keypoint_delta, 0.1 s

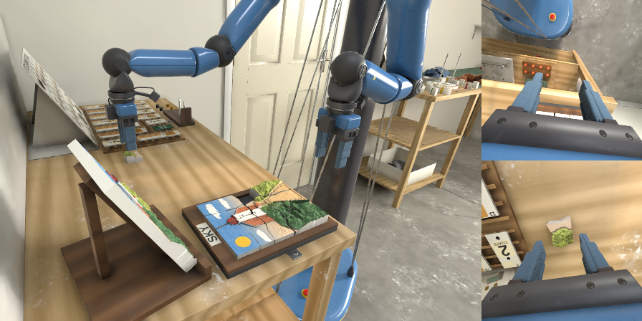R -313 357 812, 0 100 0, 54 0 -84, 56. L 248 325 701, 0 100 0, 51 0 -86, 60. Base. Camera 416, 2 44 90, 100 -5 0

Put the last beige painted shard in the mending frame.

R502505500498501500500501501 L500500500 B500500500
